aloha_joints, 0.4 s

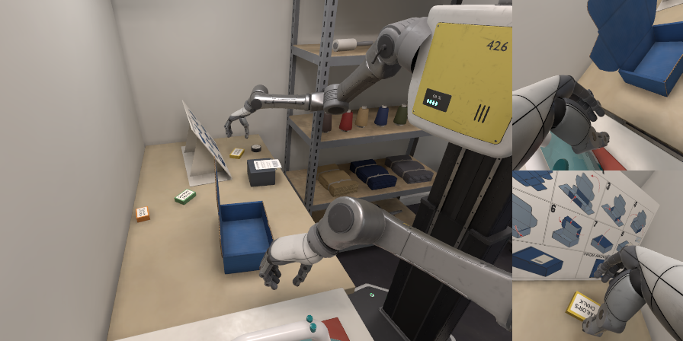R joints -12 47 27 76 41 -53 11, 359 -835 130, 0 1 -100, 76 -65 0, 72, tips 11 7 134, 25 95 135, 6 95 135, -11 95 132. L joints 47 41 -78 113 24 -56 55, 558 32 171, 0 0 -100, -77 63 0, 27, tips 15 -29 134, 24 -72 136, 7 -73 135, -12 -73 131. Torso joints 913. Base. Camera 784 391 700, -34 -79 -51, -92 40 0
[0.823, 0.716, -1.359, 1.976, 0.420, -0.974, 0.952, 0.26, 0.015, -0.029, 0.134, 0.024, -0.072, 0.136, 0.007, -0.073, 0.135, -0.012, -0.073, 0.131, -0.203, 0.823, 0.468, 1.332, 0.710, -0.928, 0.197, 0.70, 0.011, 0.007, 0.134, 0.025, 0.095, 0.135, 0.006, 0.095, 0.135, -0.011, 0.095, 0.132, 0.913, 0.000, 0.000, 0.000]

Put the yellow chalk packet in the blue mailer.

[0.822, 0.718, -1.359, 1.977, 0.420, -0.973, 0.951, 0.26, 0.015, -0.029, 0.134, 0.024, -0.072, 0.135, 0.007, -0.073, 0.136, -0.012, -0.073, 0.131, -0.100, 0.853, 0.407, 1.010, 0.865, -0.748, -0.055, 0.69, 0.011, 0.007, 0.134, 0.025, 0.095, 0.135, 0.007, 0.095, 0.135, -0.011, 0.095, 0.131, 0.913, 0.000, 0.000, 0.000]
